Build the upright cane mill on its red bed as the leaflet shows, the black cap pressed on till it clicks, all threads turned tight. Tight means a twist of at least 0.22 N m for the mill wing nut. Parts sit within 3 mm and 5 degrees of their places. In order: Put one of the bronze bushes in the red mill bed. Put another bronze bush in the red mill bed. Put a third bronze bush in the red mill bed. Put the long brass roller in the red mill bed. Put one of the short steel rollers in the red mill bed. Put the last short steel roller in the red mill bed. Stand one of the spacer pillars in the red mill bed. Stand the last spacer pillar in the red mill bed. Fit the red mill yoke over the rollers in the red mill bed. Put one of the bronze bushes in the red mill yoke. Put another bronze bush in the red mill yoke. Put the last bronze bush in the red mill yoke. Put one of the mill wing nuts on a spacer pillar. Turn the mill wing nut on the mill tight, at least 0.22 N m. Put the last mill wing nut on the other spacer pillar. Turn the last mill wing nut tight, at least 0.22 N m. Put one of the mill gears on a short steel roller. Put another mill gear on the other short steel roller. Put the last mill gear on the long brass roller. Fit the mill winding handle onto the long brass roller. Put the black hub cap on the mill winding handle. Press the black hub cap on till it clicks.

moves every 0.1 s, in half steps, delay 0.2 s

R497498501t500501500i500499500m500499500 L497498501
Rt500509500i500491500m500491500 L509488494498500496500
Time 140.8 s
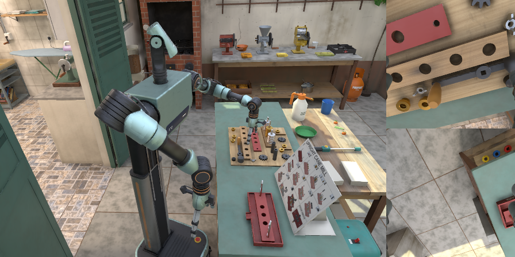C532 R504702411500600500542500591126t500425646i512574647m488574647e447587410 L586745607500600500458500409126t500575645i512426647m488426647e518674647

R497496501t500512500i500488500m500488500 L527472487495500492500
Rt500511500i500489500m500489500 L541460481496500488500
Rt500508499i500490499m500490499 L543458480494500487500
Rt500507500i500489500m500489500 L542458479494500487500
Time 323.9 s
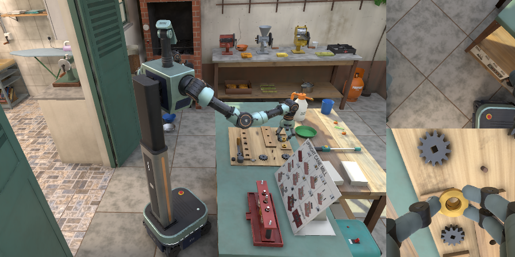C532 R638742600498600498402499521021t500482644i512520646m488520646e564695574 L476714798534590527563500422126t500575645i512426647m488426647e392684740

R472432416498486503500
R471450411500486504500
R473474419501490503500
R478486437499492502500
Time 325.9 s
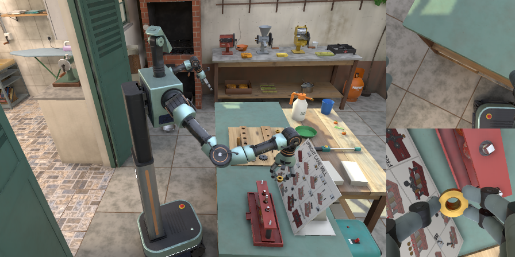C532 R593726477494600499409495542021t500482644i512520646m488520646e519687476 L524714738541590514532500405126t500575645i512426647m488426647e426684714

R499496509 B489491480
hold
hold
hold
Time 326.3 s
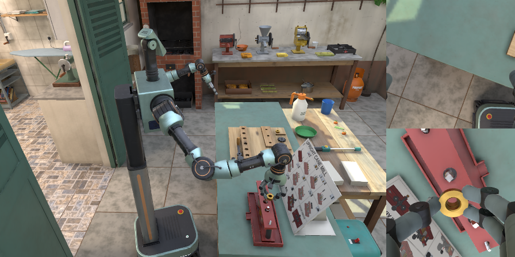C532 R581726460494600499412495548021t500482644i512520646m488520646e507687464 L531713726542590512526500403126t500575645i512426647m488426647e431684708

hold
hold
hold
hold
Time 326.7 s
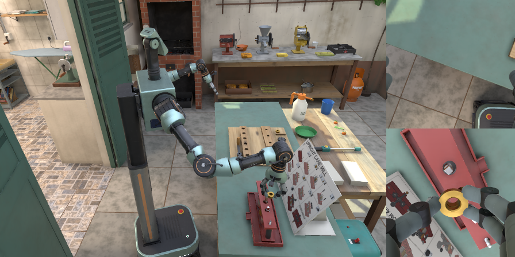C532 R582726462494600498412495548021t500482644i512520646m488520646e508687465 L532715727542590511526499403126t500575645i512426647m488426647e431684708

hold
hold
hold
R489514484
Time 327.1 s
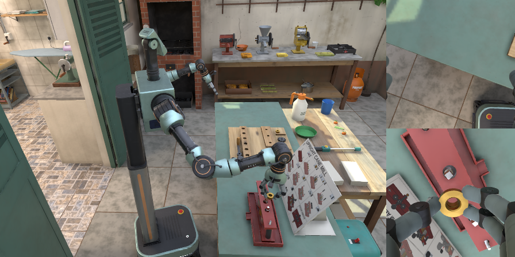C532 R582726461494600499412495548021t500482644i512520646m488520646e508687464 L531714727542590511526500403126t500575645i512426647m488426647e431684708

R481530469501500498500
R484538473
R491536487501502498500
R496524500
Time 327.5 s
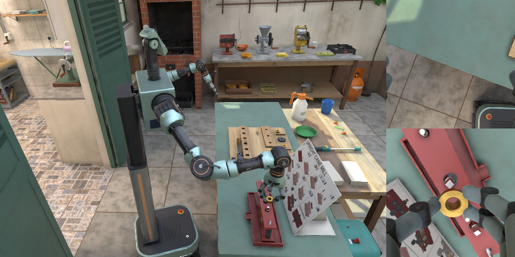C532 R580730458494600499412496547021t500482644i512520646m488520646e505686462 L531714727542590511526500403126t500575645i512426647m488426647e431684708

hold
hold
hold
hold
